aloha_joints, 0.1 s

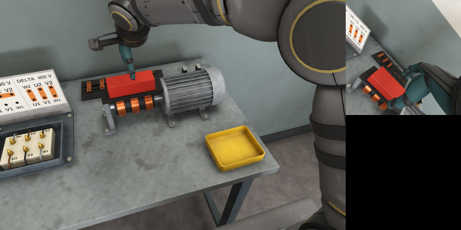R joints -15 23 12 87 -31 40 44, 561 195 1005, 0 0 -100, 100 -1 0, 66, tips 13 0 104, 20 79 106, 5 79 105. Torso joints 514. Base. Camera 42 239 1356, 66 -20 -72, -30 -95 -1
[-0.264, 0.397, 0.211, 1.520, -0.541, 0.701, 0.770, 0.82, 0.013, 0.000, 0.104, 0.020, 0.079, 0.106, 0.005, 0.079, 0.105, 0.514, 0.000, 0.000, 0.000]

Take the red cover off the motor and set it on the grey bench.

[-0.274, 0.427, 0.202, 1.503, -0.556, 0.691, 0.787, 0.83, 0.013, 0.000, 0.104, 0.020, 0.079, 0.106, 0.005, 0.079, 0.105, 0.514, 0.000, 0.000, 0.000]
